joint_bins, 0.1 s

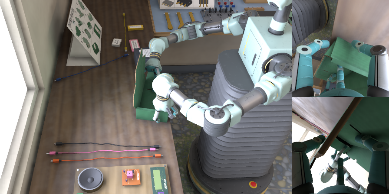R joints 51 39 -57 92 -94 56 21, 560 -57 853, 21 85 -49, -98 19 -10, 80, tips 0 -48 146, 41 24 147, -41 24 147. L joints 80 34 -86 93 -120 101 74, 509 137 835, -9 -16 -98, 67 72 -18, 63, tips 0 39 147, 33 -19 146, -36 -20 147. Torso joints 305. Base. Camera 692 1113 1892, -7 -72 -69, -100 7 3

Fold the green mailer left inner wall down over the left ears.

128 128 128 128 128 128 128 185 128 128 128 128 128 128 128 128 128 129 127 127 126 129 130 127 111 128 128 128 128 128 128 128 128 128 128 128 128 128
